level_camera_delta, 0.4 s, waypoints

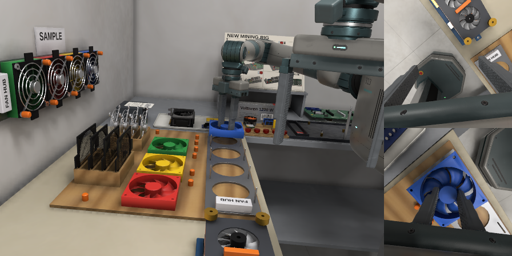R 143 312 1044, -1 100 0, 66 1 -75, 39. L 216 159 445, 0 100 0, -83 0 55, 128. Base. Camera 385, 2 30 95, 100 -6 0

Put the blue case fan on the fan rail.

R500542501500500500490 L500500500 B500500500
